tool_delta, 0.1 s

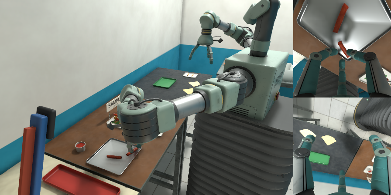R 358 356 1341, 0 100 0, -63 0 -78, 142, tips 0 -82 147, 71 41 147, -71 41 147. L -55 585 755, 0 100 0, -74 0 68, 28, tips 0 22 146, 19 -11 147, -19 -11 146. Base. Camera 628, 0 42 91, 100 -1 0

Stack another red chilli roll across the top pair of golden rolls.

R500500500 L499500514500500500501t500500500i500500500m499499501 B500500500
